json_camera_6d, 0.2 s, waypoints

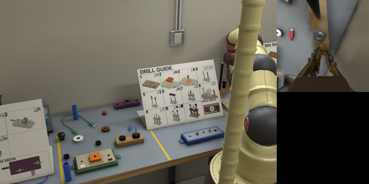R 577 -71 1721, 9 86 49, -62 -33 71, 16. Base. Camera 765, -3 -90 -44
{"arm": {"position": [0.577, -0.071, 1.721], "rotation": [-0.776, 0.374, -0.507, -0.623, -0.335, 0.707], "gripper": 0.016}, "base": [0.000, 0.000, 0.000]}

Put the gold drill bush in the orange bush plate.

{"arm": {"position": [0.576, -0.096, 1.710], "rotation": [-0.776, 0.375, -0.507, -0.623, -0.335, 0.706], "gripper": 0.010}, "base": [0.000, 0.000, 0.000]}
